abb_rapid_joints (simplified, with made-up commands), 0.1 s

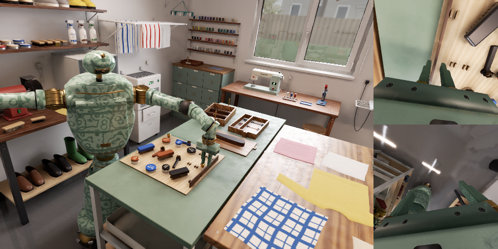R joints 131 81 -108 91 -131 128 -24, 432 -527 174, 1 0 -100, -21 -98 0, 110. L joints 92 49 -76 56 120 -115 -11, 594 460 70, 1 0 -100, -82 -58 0, 23. Torso joints 286. Base. Camera 1491 -57 757, -83 36 -42, 37 93 7
T_ROB_R: MoveAbsJ [130.9,81.0,-108.1,90.8,-130.9,128.3,-24.4], v10, fine, tool0;
T_ROB_R: g_MoveTo 110.0;
T_ROB_L: MoveAbsJ [92.2,49.5,-76.4,56.0,119.6,-114.5,-11.3], v10, fine, tool0;
T_ROB_L: g_MoveTo 22.8;
Set_torso [285.7];
Set_base [0.0,0.0,0.0];

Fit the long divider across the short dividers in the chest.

T_ROB_L: MoveAbsJ [91.6,49.5,-76.2,55.8,119.1,-113.8,-11.8], v30, fine, tool0;
